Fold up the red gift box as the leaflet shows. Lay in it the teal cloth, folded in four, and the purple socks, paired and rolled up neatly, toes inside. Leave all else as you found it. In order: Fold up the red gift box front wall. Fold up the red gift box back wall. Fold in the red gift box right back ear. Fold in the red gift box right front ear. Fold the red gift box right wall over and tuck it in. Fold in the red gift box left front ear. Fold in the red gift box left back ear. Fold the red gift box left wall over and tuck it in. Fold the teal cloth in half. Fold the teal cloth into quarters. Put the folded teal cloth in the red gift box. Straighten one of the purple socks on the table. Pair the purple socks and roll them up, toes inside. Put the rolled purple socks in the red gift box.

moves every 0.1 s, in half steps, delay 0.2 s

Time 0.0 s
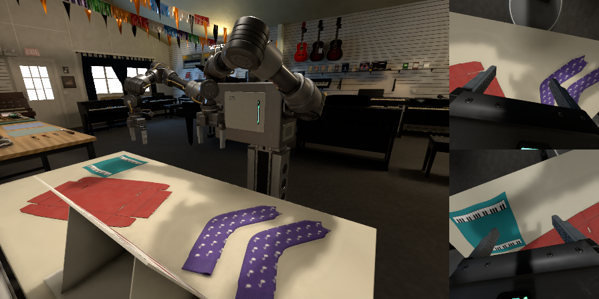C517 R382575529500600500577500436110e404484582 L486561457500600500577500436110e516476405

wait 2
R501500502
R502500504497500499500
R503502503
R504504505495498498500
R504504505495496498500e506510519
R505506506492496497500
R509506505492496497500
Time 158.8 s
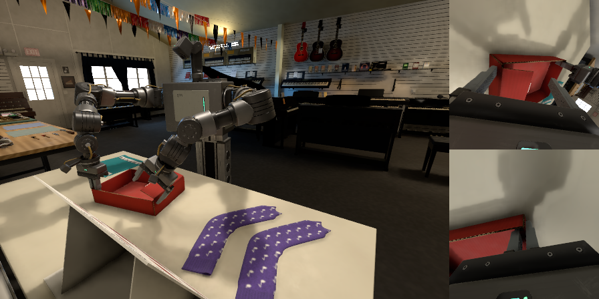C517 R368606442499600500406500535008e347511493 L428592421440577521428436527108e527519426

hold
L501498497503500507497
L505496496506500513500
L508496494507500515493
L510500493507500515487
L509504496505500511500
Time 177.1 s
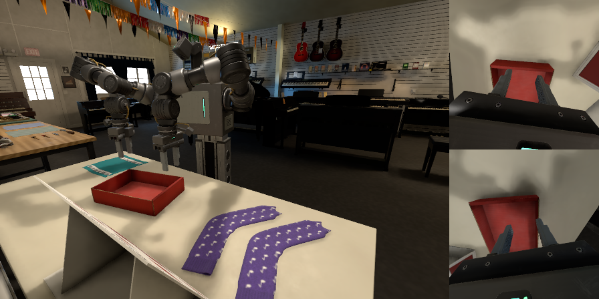C517 R389575473500600499520501598049e342483507 L450575436500600499458499409050e509485434

L519500522500476500500e512494501
L514500516502484499500e508488503
L507500510502490499500
hold
hold
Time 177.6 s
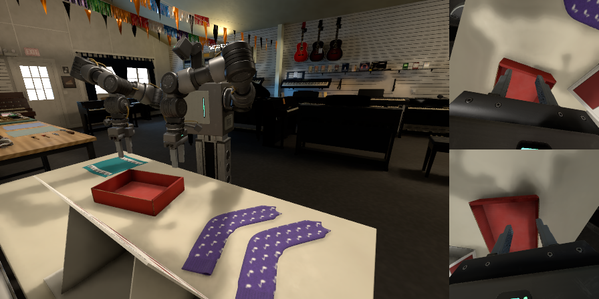C517 R389575473500600499520501598049e342483507 L455575442500600500479500402050e512484434

hold
hold
L501498502
L503498501
L503498501
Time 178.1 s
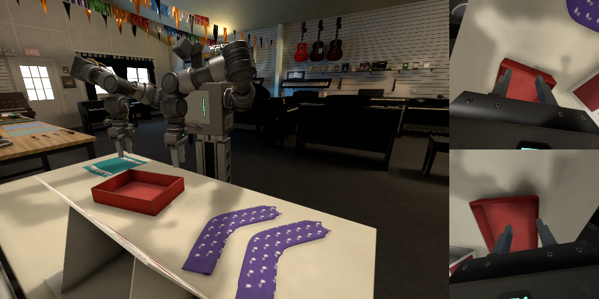C517 R389575473500600499520501598049e342483507 L455575443500600500480500402050e512484434

hold
hold
hold
B500500505
B499500513
B498500523
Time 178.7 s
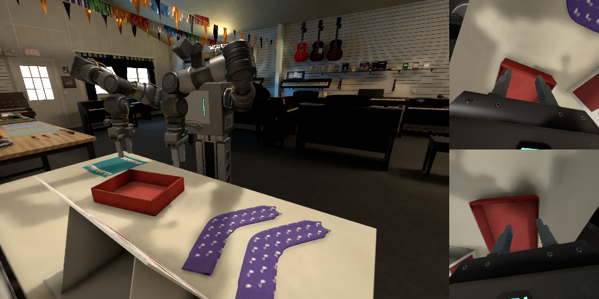C517 R389575473500600499520501598049e342483506 L455575443500600500481500402050e512484434

L504500500 B497500533
R504500500501498502500 B497500542
B496500551
R502500499 B495500558
B495500565
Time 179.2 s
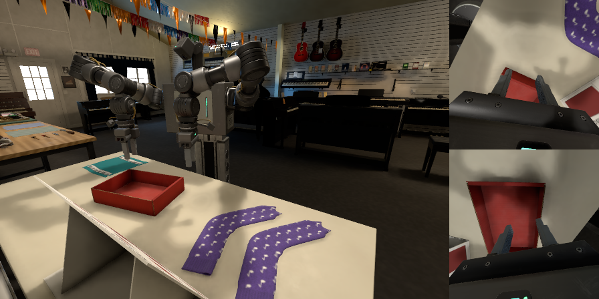C517 R401575465500600499506501600049e351483492 L471575443500600500493500400050e528484442

B495500572
R502498499 L503500501 B494500578
B493500581
B493500584
B493499587
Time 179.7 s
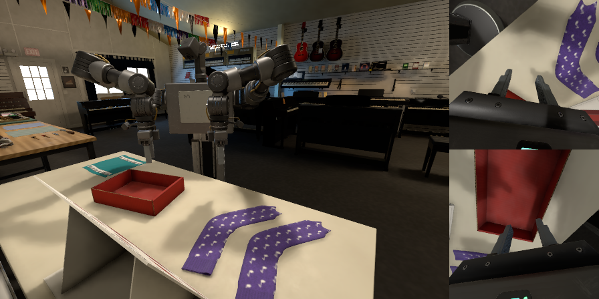C517 R429575453500600500481500598049e373483467 L502575450500600500518500402050e558484464

B493499588
B493499587
B493499585
B493500582
B494500578
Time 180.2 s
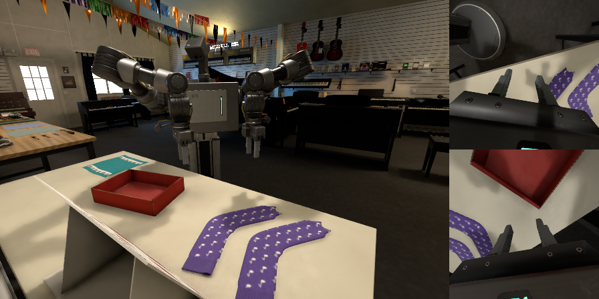C517 R465575450500600500452500588049e408483446 L535575469500600500547500412050e584484499

B494500574
B495500568
B495500563
R498500501 B496500554
B496500546
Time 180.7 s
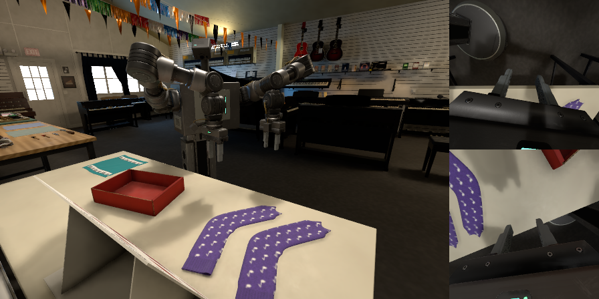C517 R494575456500600500431500573049e440483438 L557575492500600500568500427050e597484534

L497498499 B497500538
B497500528
R497500499 L497500497 B498500519
hold
B495500502
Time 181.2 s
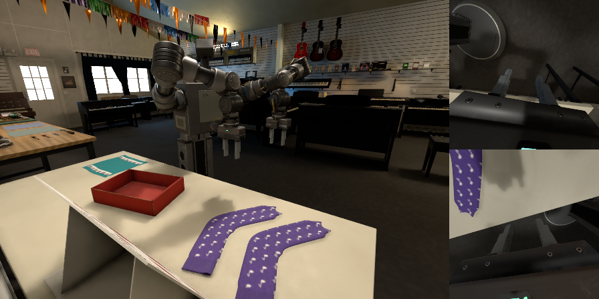C517 R507575461500600500423500563049e456483436 L565575505500600500577500436050e600484551

B484500499
L498498501 B470500500
B458500501
B447500501
B439500501
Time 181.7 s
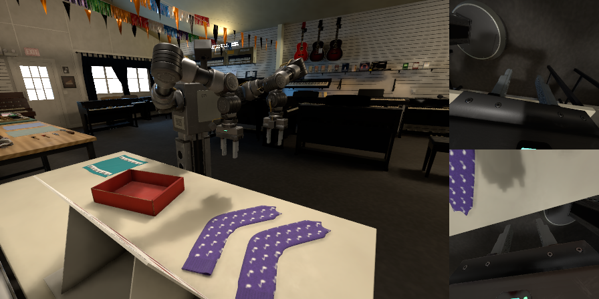C517 R501575469500600500423500563049e449483444 L559575513500600500577501436050e593484559

B435500500
B434500500
B436500500
B441500501
R500500500 B450500501
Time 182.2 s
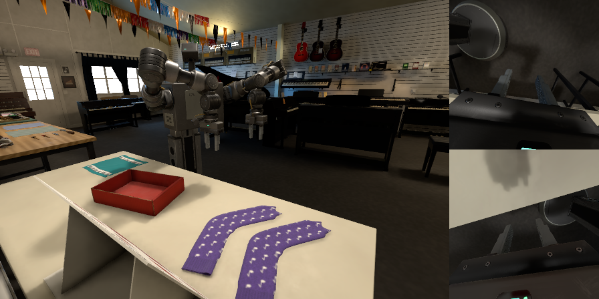C517 R480575494500600500423501563049e429483469 L538575539500600500577500436050e573484585

B461500500
B474500500
B488500500
B497500497
B501500490
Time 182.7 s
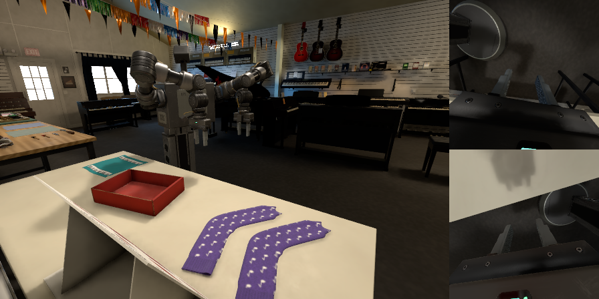C517 R469575509501600499422501563049e418483483 L526575553500600500577500437050e562484599

B501500481
B500500473
R494498501 L496498500 B500500467
R496498500500502500500 B500500460
L499500498 B500500453
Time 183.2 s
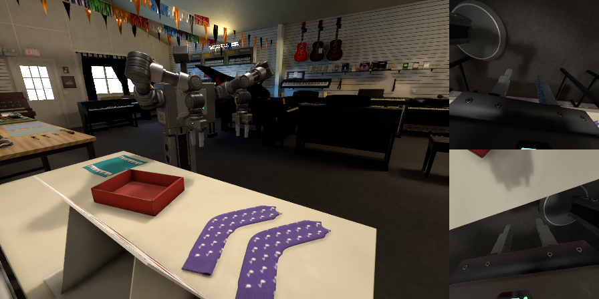C517 R461575506500600500427501568049e409483484 L522575546500600500573500431050e560484590

B500500447
B500500441
B500500436
R498500501 B500500430
L497500499 B501500426
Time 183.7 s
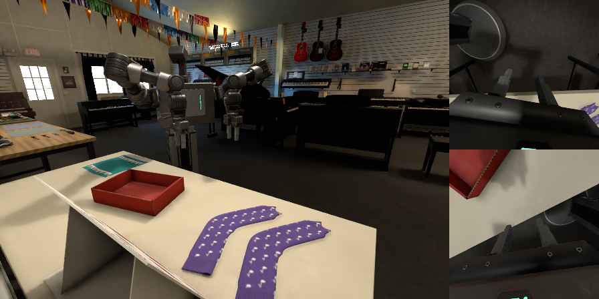C517 R439575501500600500442500581049e382483490 L506575529500600500558500419050e551484565

B500500421
R498500501 B500500418
B500500416
B500500414
B500500412
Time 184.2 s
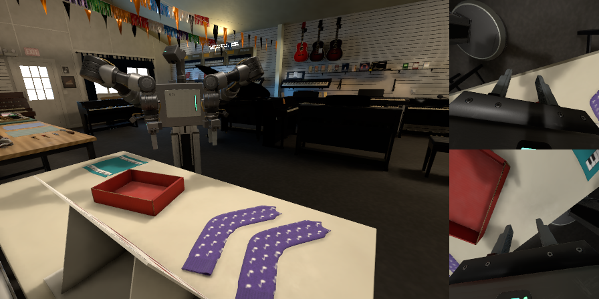C517 R401575504500600500470500595049e348483508 L474575509500600500530500405050e531484532

R500500500 B500500410
B500500411
B500500412
B500500412
B500500414
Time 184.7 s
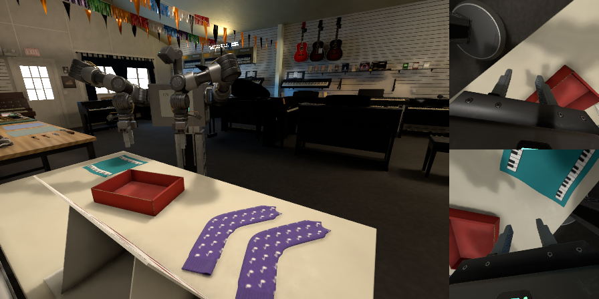C517 R369575516500600500498500600049e317483539 L440575501500600500502500400050e498484505

B500500416
B500500418
B500500423
B500500428
B500500431
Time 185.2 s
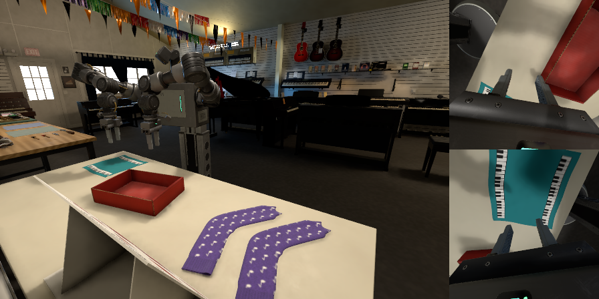C517 R339575540500600500530500595049e298483575 L402575503500600500471500404050e461484489

B500500437
B501500443
R502498499 L502500499 B501500449
B500500456
B499500464
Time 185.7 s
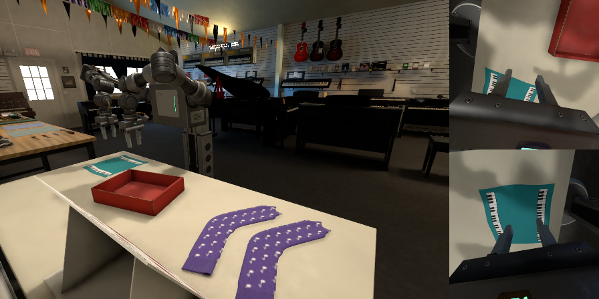C517 R326575559500600500548500588049e291483604 L380575510500600500453500412050e432484485

R502500499 L504498500 B500500471
R502500499 B500500478
B500500485
R501500497 L501502497 B500500493
hold
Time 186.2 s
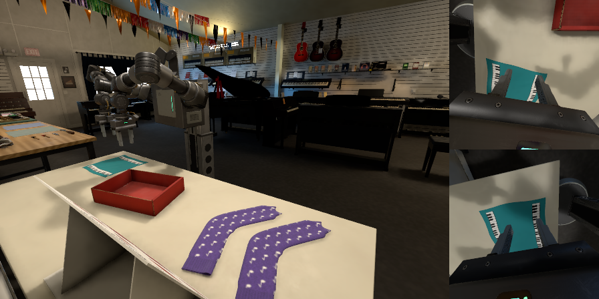C517 R320575569500600500556500583049e290483618 L370575516500600500444500417050e419484485

hold
hold
hold
hold
R505508506 L502504514
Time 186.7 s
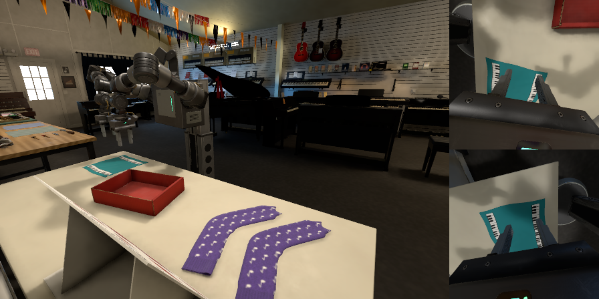C517 R320575569500600500556500583049e290483618 L370575516500600500444500417050e419484485

R512518512500500500497 L507510530500500500497
R518530520 L510518550
R521540523 L511524563
R522546525 L511532568500502500500
R521550523500502500497 L512538565500502500497
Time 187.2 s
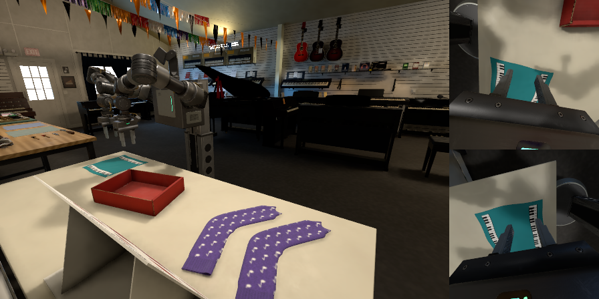C517 R323580572499600500556500583046e289487617 L372578524500600500444500417047e414486487

R519550522 L510542561
R517552519 L511546559
R514552516 L509552553e451538527
R510554513499502498495 L509560549500502500495e451544527
R507554510 L507564539e457550522
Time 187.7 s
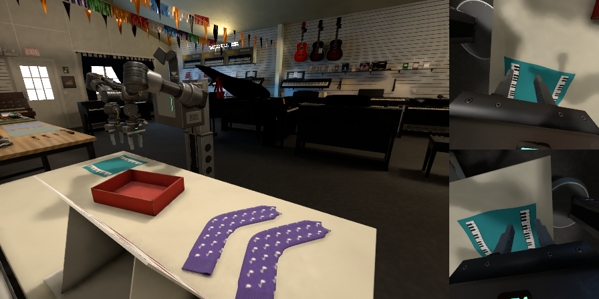C517 R328594577499600500557500582043e288497613 L374589540500600500443500418044e402494493

R506556508500500500500 L507566530e465554516
R507552506 L503564521
R504546505e502532486 L504560514
R501536502e502524490 L501548508
R501526502500500500497e498520496 L500534504500500500497
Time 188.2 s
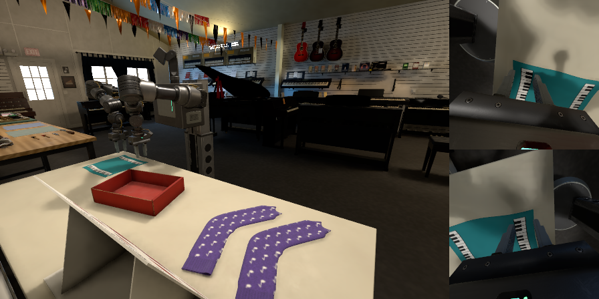C517 R330607579500600500557500582038e287508610 L375606547500600500443500418039e394507497

R500514500 L501520502
R500504500
hold
hold
hold
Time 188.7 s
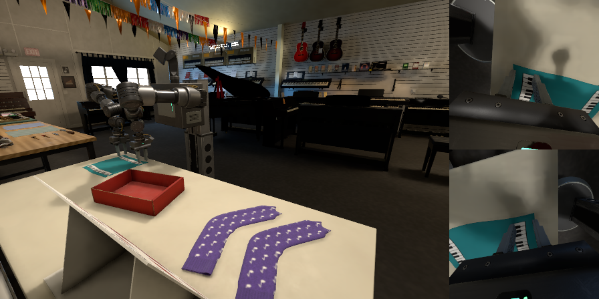C517 R330611579500600500557500582035e287511609 L375611547500600500443500418036e392512497

hold
R500504500 L500504500
R499508503 L502508499
R499510503 L503510501
R499508503 L502508499
R501506502 L500506500500502500500
hold
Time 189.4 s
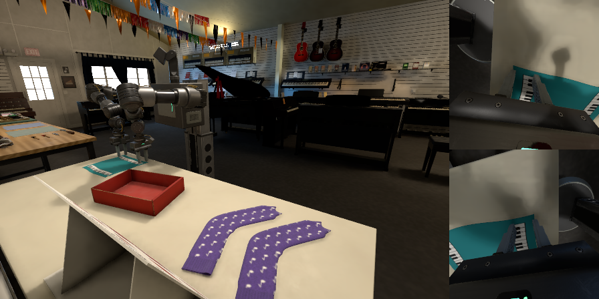C517 R329612580500600500557500582035e286512610 L376612547500600500443500418036e392513497

hold
R500500500
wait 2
R500502500 L500502500
R500504500 L500504500
R500506500 L501506502
R500506500 L501506502
hold
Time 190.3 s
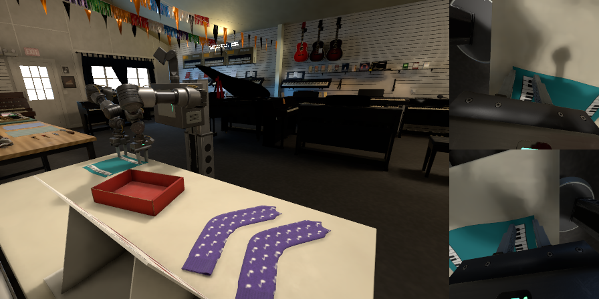C517 R329613580500600500557500582035e286513610 L376613547500600500442500418036e392514497

L502506499
hold
R500506500500500500496 L502504499502500499495
hold
R500504500
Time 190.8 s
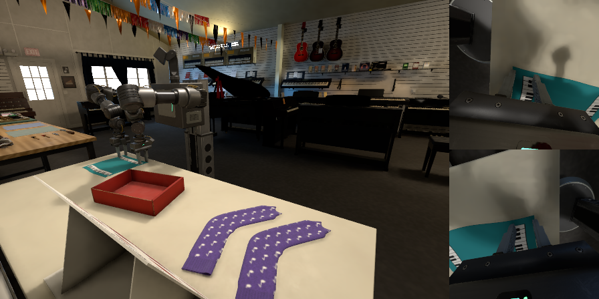C517 R329613580500600500557500582035e286513609 L376613547500600500442500419035e392514497

hold
L500506500
hold
R500506500500500500494 L500504500500500500495
hold
R498504501
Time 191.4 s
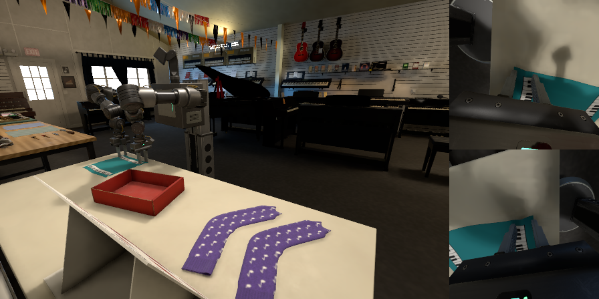C517 R329613580500600500557500582025e286513609 L376613547500600500442500419031e393514497

hold
R498504501500500500496 L500504500500500500495
R500506500
hold
hold
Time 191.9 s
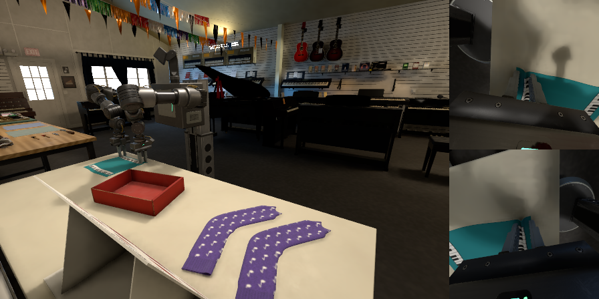C517 R329613580500600500557500582021e286513609 L376613548500600500442500419021e392514497

R498504501 L502506499
hold
hold
R500506500 L500504500
hold
hold
R500504500 L500506500
hold
hold
L500504500
R500506500
hold
hold
L500506500
R500504500
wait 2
R500506500 L500504500
R500506500502500499494 L502504499500498500495
hold
R500504500 L500506500
hold
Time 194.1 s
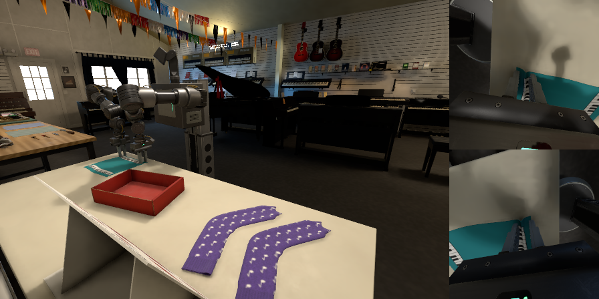C517 R329613580500600500557500582021e286513609 L376613548500600500443500418016e392514497

hold
R498506501 L499504498
hold
L500506500
R500504500500502500495 L500506500500500500495
hold
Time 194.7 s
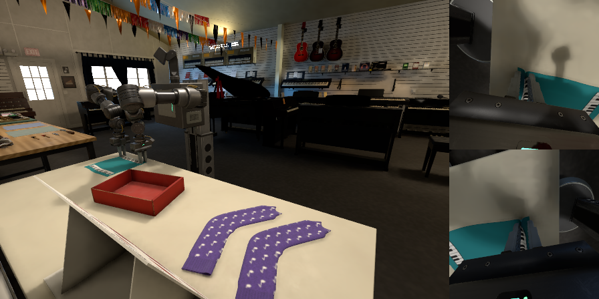C517 R329613580500600500557500582015e286513609 L376613547500600500443500418016e392514497

R500506500
L502504499
R498506501500500500497 L502504499500500500497
L499506498502500499497
hold
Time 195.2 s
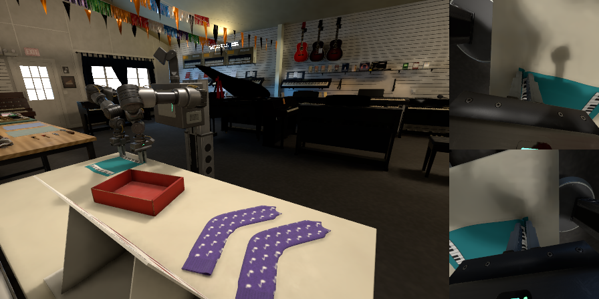C517 R329613580500600500558500582006e286513609 L376613548499600500443500418007e392514497

R500504500 L500504500499500498500
R498504501502500499495 L500504500499500498495
R498506501
R498506501500500500500 L500506500
hold
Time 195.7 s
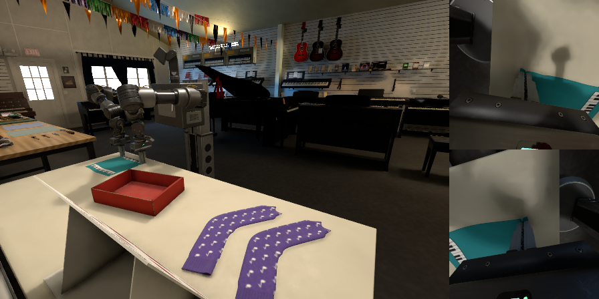C517 R329613580500600500558500582002e286513609 L376613547500600500442500418002e392514497

L500506500500500500500
hold
R500504500
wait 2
R497494497 L498496496
R495484494 L497484493
R490468487 L492468486
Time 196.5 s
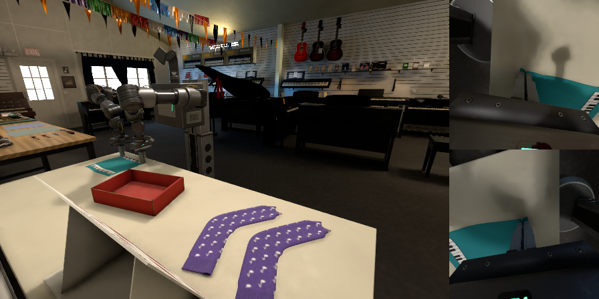C517 R329613580500600500558500582002e286513609 L376613547500600500442500418002e393514497

R487458482 L487458482
R483454477 L485454476
R481460473 L484458474
R477464469 L480462470
R475468465 L476466467
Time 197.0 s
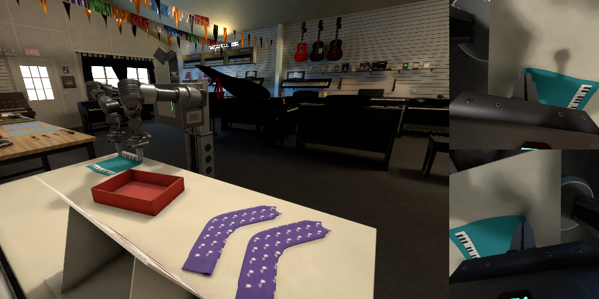C517 R326604576500600500558500582002e287505611 L373604543500600500442500418002e397506494

R475470463 L475470463
R475474463 L474474461
R473478460 L473480460
R470488459e510488489 L472486458e512484492
R470500459e510496484 L470496459498500501500e508490494
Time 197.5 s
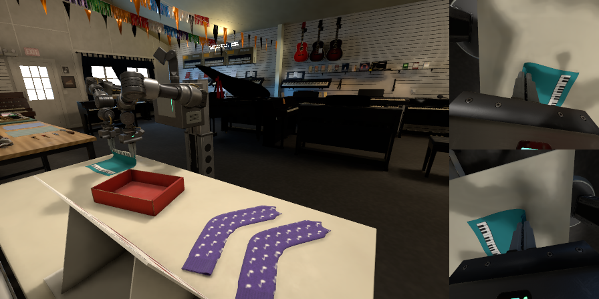C517 R320596567500600500558500582002e288500610 L367596534500600501442501418002e401500491

R470510459e510506482 L470506459e504502494
R471518460e508514479 L473518460e500514496
R471524460 L473524460e498518496
R475528463 L474530461e497522497
R475530465 L475532465e497522497
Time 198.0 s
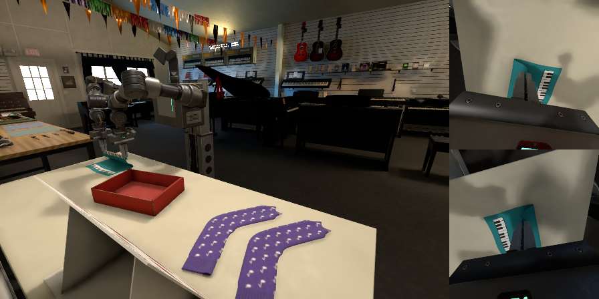C517 R313598556500600500558500582002e291502605 L359597524500600500442500418002e402501490

R476534467 L477534469
R478538471 L480536470
R481536473 L481536473
R486534478 L484534479
R488528483 L488528483
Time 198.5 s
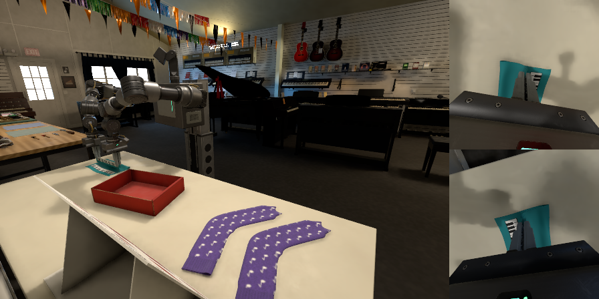C517 R307606548500600501558499582002e293509599 L353606515500600500442500418002e401508490

R492520488 L492520488
R495510494 L497510493
hold
hold
hold
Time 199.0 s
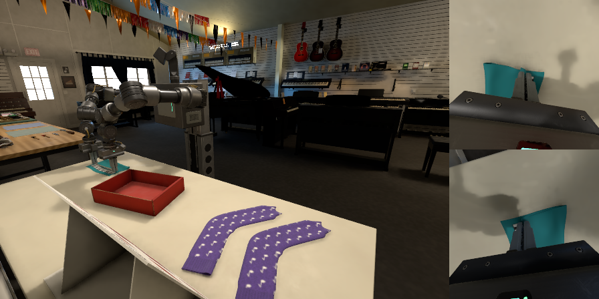C517 R304612544500600500558500582002e294512597 L351611512500600500442500418002e400511491

R497500499499500498510 L499504498500500500510
R496502495499500498514 L498506495500500500514
hold
hold
R500500500
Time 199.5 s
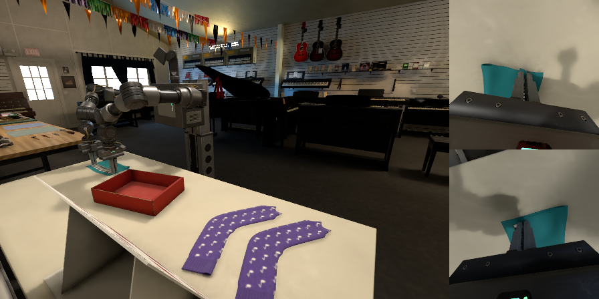C517 R304612544501600500558500582002e294513597 L351612511500600500442500418016e400512490

L498500501
hold
L500500500
hold
R499500498500498500518 L499500498500500500518
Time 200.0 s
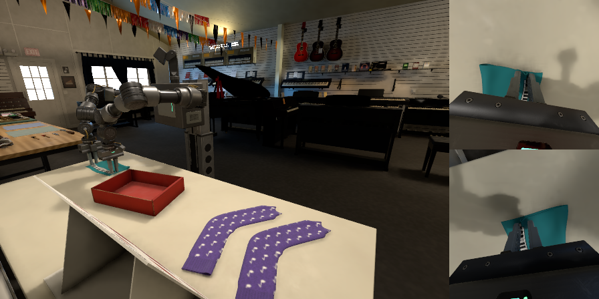C517 R304612544501600500558500582016e294513597 L350612511500600500442500418016e399512491

R494500492 L494500492
R488500483500500500510 L488500483500500500524
R483500477 L485500476
R484500474 L484502474
R485500476 L483500477
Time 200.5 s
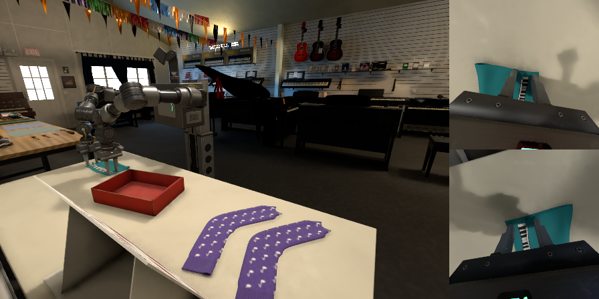C517 R302612541501600500557500582040e296513595 L348612508500600500442500418040e399512491

R483500477 L484500479
R483500477 L483498477
R483500477 L483500477
R485500476 L482500475
R483498477 L485498476
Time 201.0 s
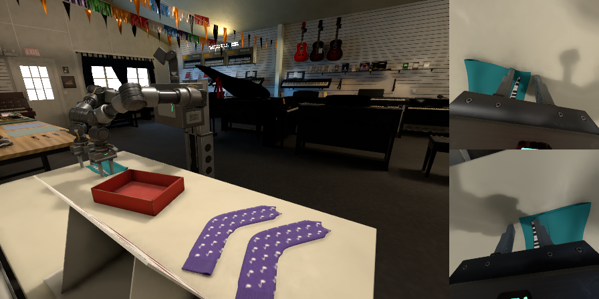C517 R297612535501600500557499582040e300515590 L344612502500600500442500418040e397513492

R484494479 L486492478
R487486482 L487486482
R492478488 L491478489
R497472493 L495474494e501478502
R499472498 L499472498e503474501
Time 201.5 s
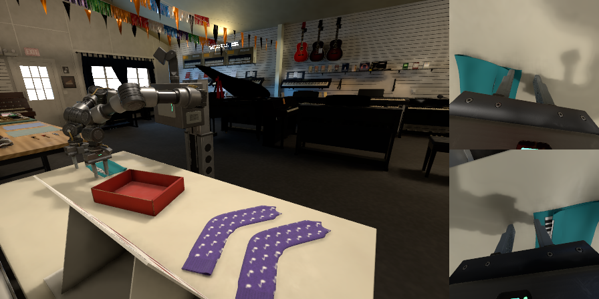C517 R294610530501600500557499582040e304515586 L341610497500600500442500418040e396512494

R499470498 L500472500
R500474500 L500472500
R500476500 L500476500
R501482502 L500480500
R500484500 L500486500
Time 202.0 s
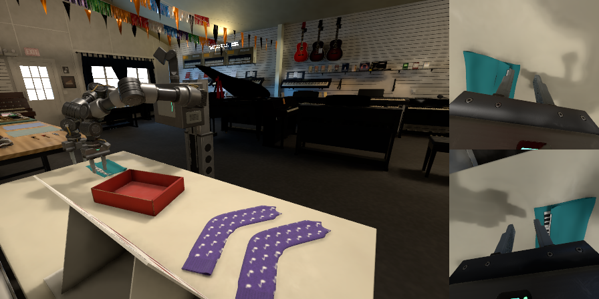C517 R294603529501600500557500582040e304511587 L340603497500600500442500418040e397507494

L501492502
hold
hold
hold
hold
hold
